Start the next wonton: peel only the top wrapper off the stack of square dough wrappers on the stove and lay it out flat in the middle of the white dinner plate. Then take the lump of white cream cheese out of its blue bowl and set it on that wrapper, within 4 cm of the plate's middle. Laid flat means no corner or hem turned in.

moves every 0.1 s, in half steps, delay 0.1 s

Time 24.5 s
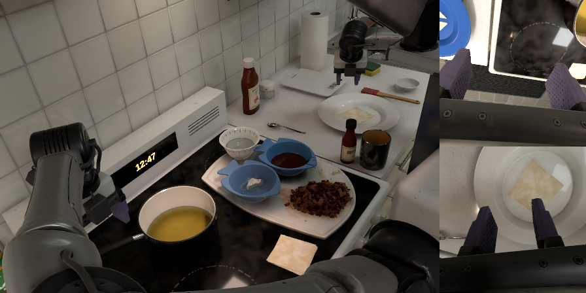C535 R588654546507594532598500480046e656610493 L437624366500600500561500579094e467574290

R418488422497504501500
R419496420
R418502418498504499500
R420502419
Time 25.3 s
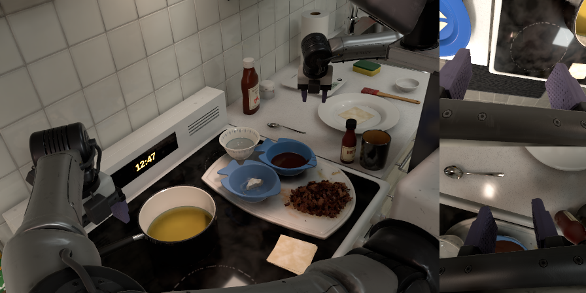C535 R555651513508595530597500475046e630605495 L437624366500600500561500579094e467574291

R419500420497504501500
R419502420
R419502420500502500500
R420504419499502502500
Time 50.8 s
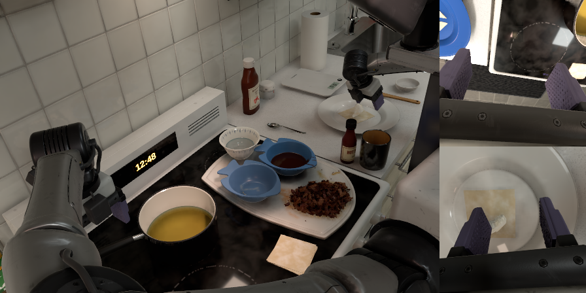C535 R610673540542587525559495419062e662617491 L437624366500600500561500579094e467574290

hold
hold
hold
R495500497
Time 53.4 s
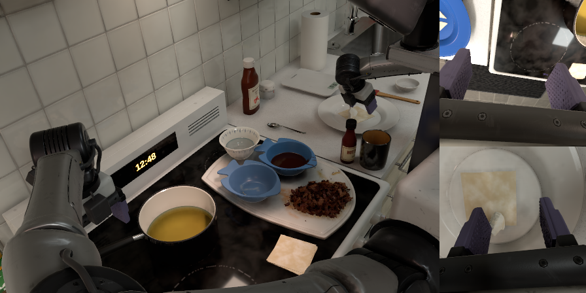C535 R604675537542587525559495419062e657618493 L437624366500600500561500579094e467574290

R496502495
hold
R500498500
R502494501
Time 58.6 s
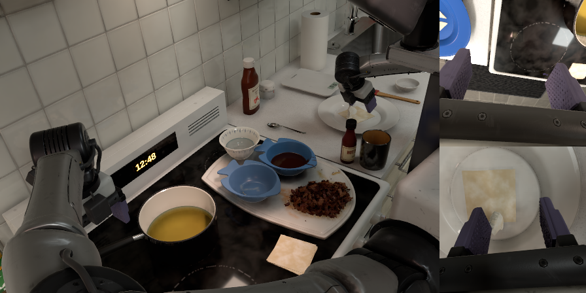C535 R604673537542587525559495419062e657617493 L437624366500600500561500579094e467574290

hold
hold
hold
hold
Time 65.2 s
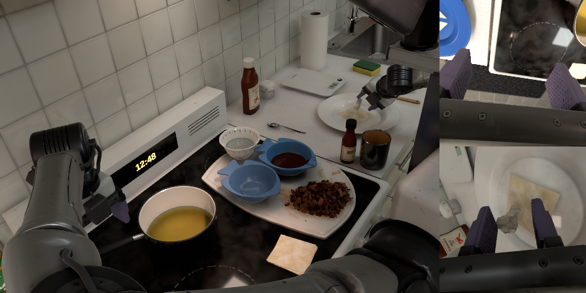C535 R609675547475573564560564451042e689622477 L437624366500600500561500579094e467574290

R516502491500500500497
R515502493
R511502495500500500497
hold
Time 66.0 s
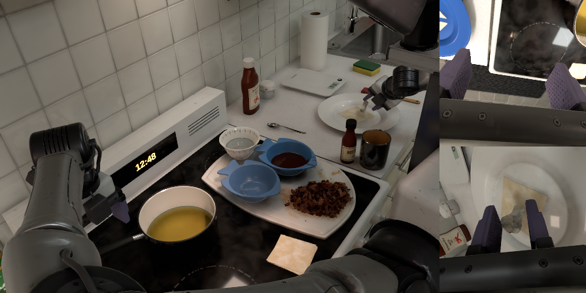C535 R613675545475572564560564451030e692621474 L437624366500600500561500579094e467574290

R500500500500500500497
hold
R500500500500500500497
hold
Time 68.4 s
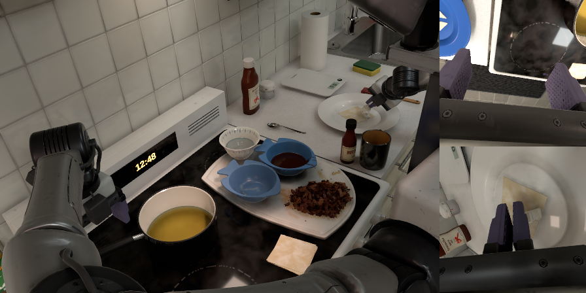C535 R613675545475572564560564451006e692621474 L437624366500600500561500579094e467574290

hold
hold
hold
hold
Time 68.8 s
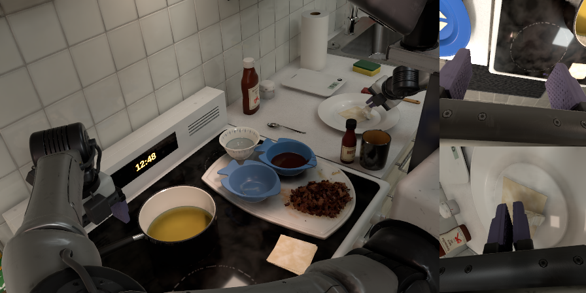C535 R613675545475572564560564451006e692621474 L437624366500600500561500579094e467574290

hold
hold
hold
hold
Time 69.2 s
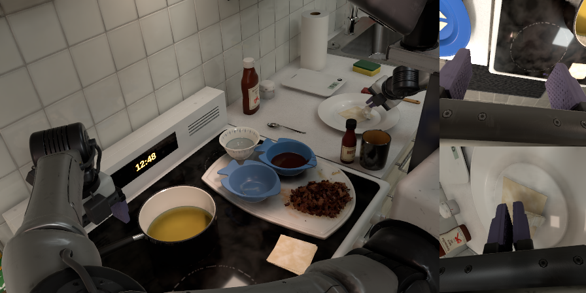C535 R613675545475572564560564451006e692621474 L437624366500600500561500579094e467574290

R497504501497500501500
R496508502496502502500
R489510505495500507500
R485510507496500509500
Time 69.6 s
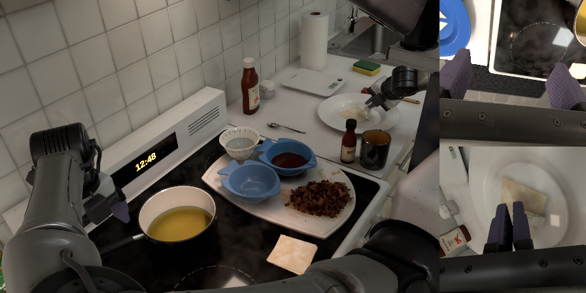C535 R612677545474573563558564450006e691622475 L437624366500600500561500579094e467574290

R483510508495500514500
R482510505495500514500
R483512503495498514500
R484514501495498514500
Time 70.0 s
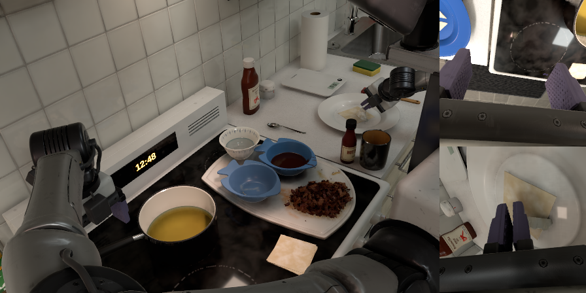C535 R608679546467573560552567448006e690622476 L437624366500600500561500579094e467574290

R484514501495500514500e495494507
R487510501495500514500e495496504
R492506502498500511500
R497508501497500505500
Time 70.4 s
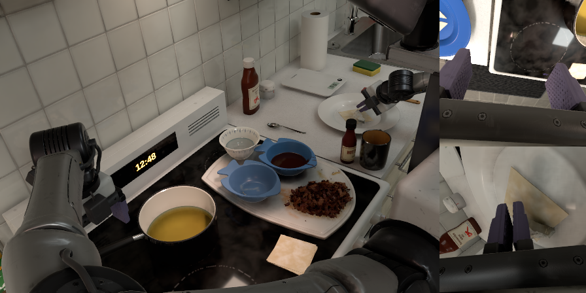C535 R606681547460571558546570446006e688622477 L437624366500600500561500579094e467574290

hold
hold
hold
hold
R500500500488500497500
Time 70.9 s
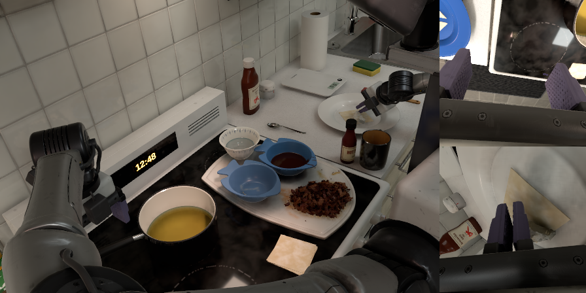C535 R605682547460571557545570445006e688622477 L437624366500600500561500579094e467574290

R500500500475500490500
R499500502470498487500
R498502499470498487500
R501502498467498487500
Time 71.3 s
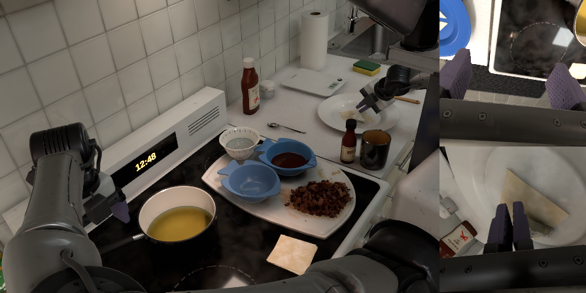C535 R605682547464582545550557435006e685621480 L437624366500600500561500579094e467574290

R501502498467498487500
R500500500470498487500
R498500499470498487500
R500502500469498486500
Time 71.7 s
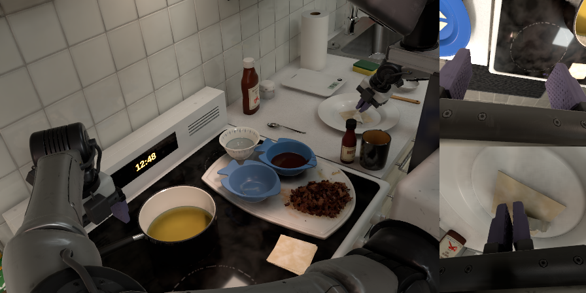C535 R606682546472593525555537425006e678621484 L437624366500600500561500579094e467574291

R502502501469498486500
R500502500471496485500
R500500500473496486500
R500500500482498490500
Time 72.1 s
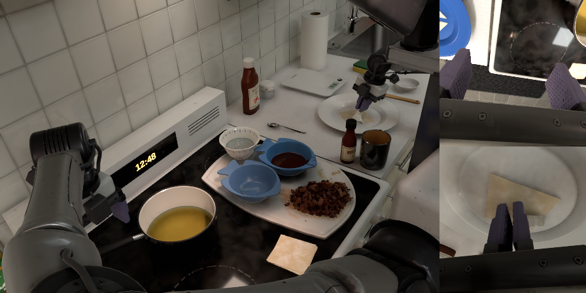C535 R606682546481598504560515421006e669621488 L437624366500600500561500579094e467574291

hold
hold
hold
hold
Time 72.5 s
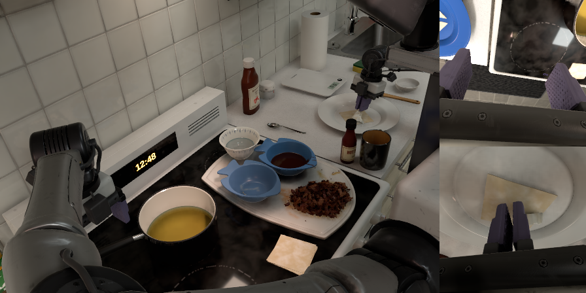C535 R606682546484599498560509421006e668621489 L437624366500600500561500579094e467574291

R502500497503514495507
R506498492505528489500e506488499
R505498489503536485500e499488502
R501496491502536487500e495490504
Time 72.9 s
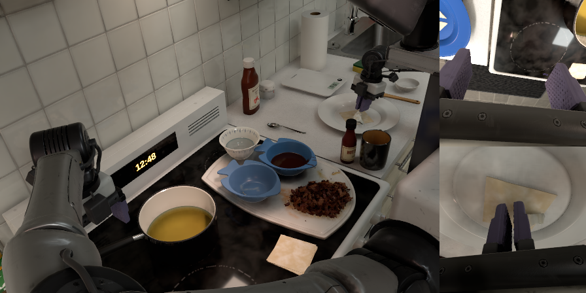C535 R606682545488599502550508414013e669619489 L437624366500600500561500579094e467574290

R500498493501536488500
R500498493500538490500
R500500493498540492500
R497500493498540496500
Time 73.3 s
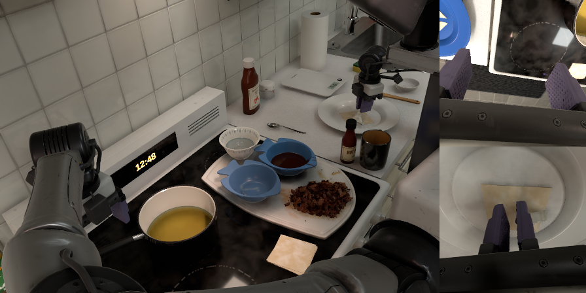C535 R607682544498600504526505404013e667618489 L437624366500600500561500579094e467574290

R499500494498540499500
R499500494500540500500
R497500493500540500500
R497500493500538500500
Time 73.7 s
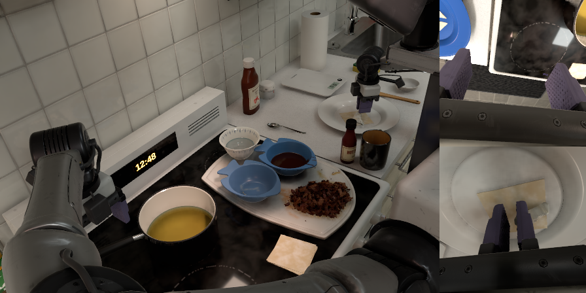C535 R606682543500600504497504400013e667618489 L437624366500600500561500579094e467574290

R496502495500538500500
R498502496500538500500
R499504497500534500500
R501504498500528500500
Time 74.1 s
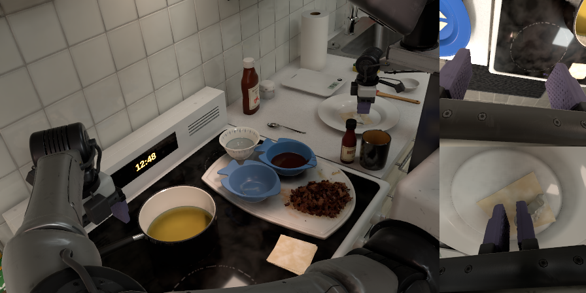C535 R606682542501600504470504405013e667618489 L437624366500600500561500579094e467574290

R502506501500518500500
R502506504
R502506504
R502504504
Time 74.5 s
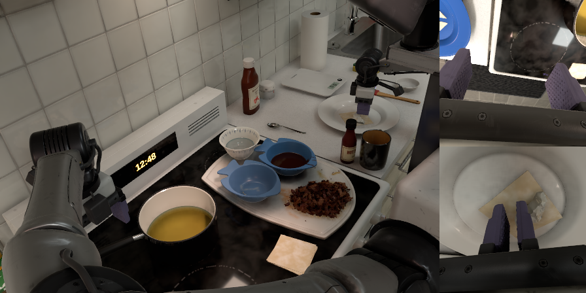C535 R606683542501600504460504408013e667619489 L437624366500600500561500579094e467574290

hold
hold
R500500500
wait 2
R500494500e499492502
R500486500e502490501
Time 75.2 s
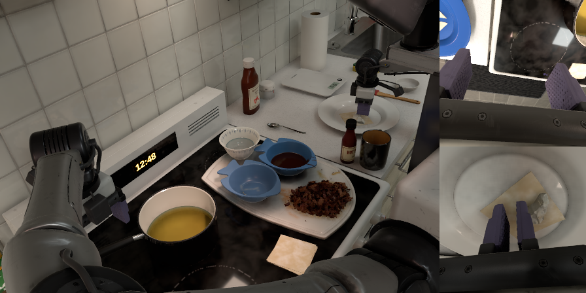C535 R606684542501600504460504408013e667619489 L437624366500600500561500579094e467574290

R500476500e501490498
R500472500e504490498
R500468500
R500472500
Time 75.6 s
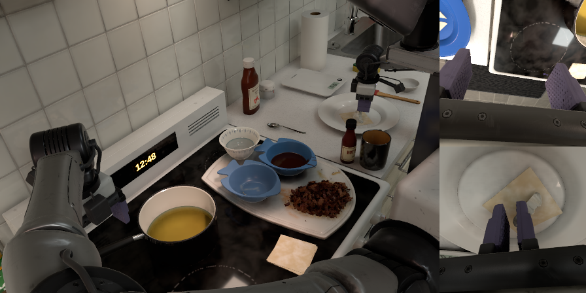C535 R606679542501600504460504408013e667616489 L437624366500600500561500579094e467574290

R500484500
hold
hold
hold
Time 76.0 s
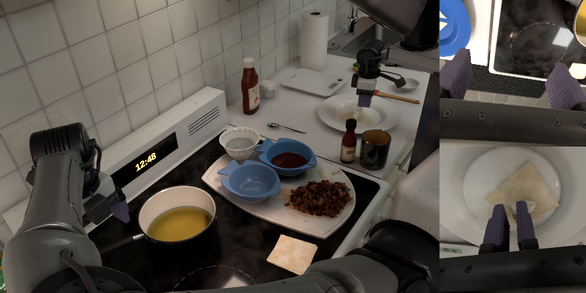C535 R606676542501600504460504408013e668616489 L437624366500600500561500579094e467574290

hold
hold
hold
hold
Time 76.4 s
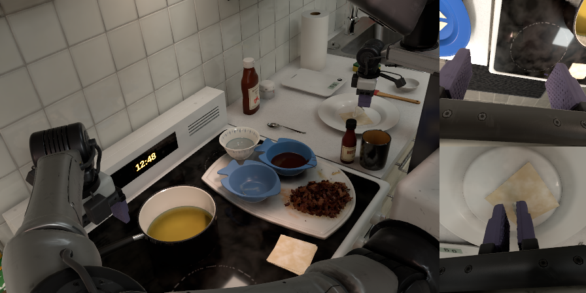C535 R606676542501600504460504408013e668616489 L437624366500600500561500579094e467574290

hold
hold
hold
hold
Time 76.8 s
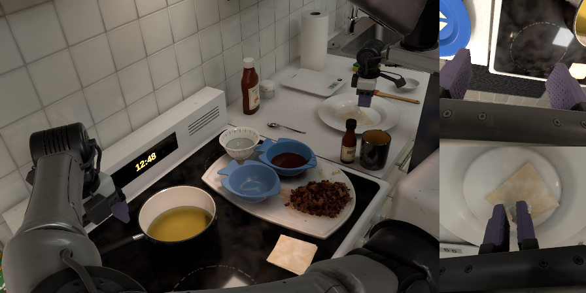C535 R606676542501600504460504408013e668616489 L437624366500600500561500579094e467574290

hold
hold
hold
hold
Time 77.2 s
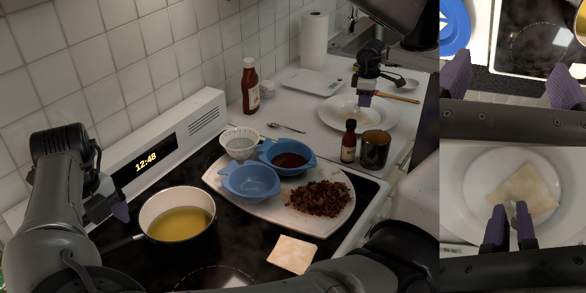C535 R606676542501600504460504408013e668616489 L437624366500600500561500579094e467574290

hold
hold
hold
hold
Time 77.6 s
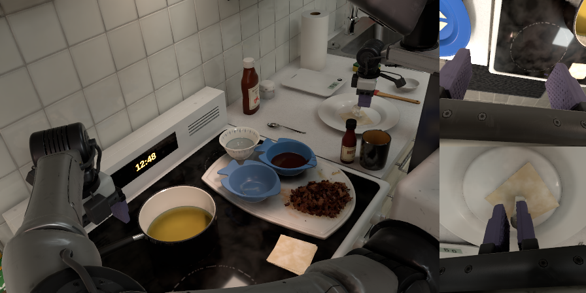C535 R606676542501600504460504408013e668616489 L437624366500600500561500579094e467574290

hold
hold
hold
hold
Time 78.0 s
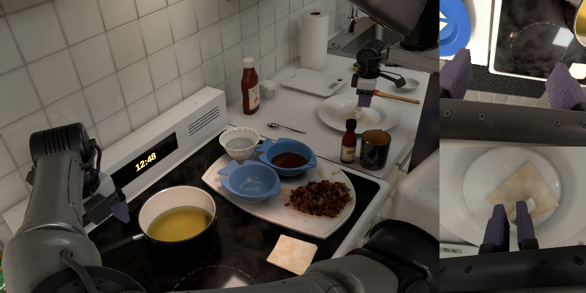C535 R606676542501600504460504408013e668616489 L437624366500600500561500579094e467574290

hold
hold
hold
hold
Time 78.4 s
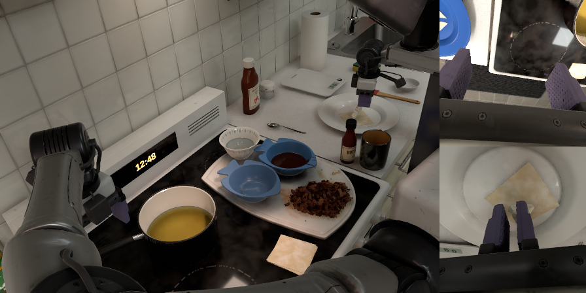C535 R606676542501600504460504408013e668616489 L437624366500600500561500579094e467574290

hold
hold
hold
hold
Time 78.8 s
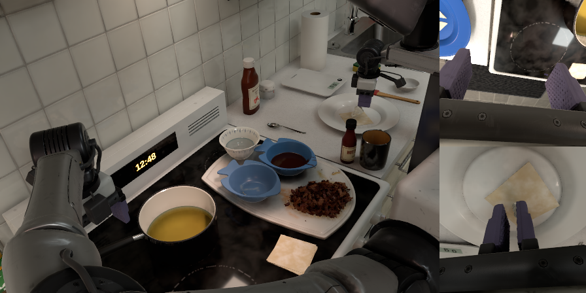C535 R606676542501600504460504408013e668616489 L437624366500600500561500579094e467574290

hold
hold
hold
hold
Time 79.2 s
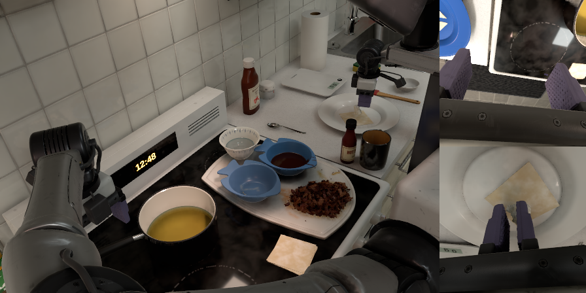C535 R606676542501600504460504408013e668616489 L437624366500600500561500579094e467574290

hold
hold
hold
hold
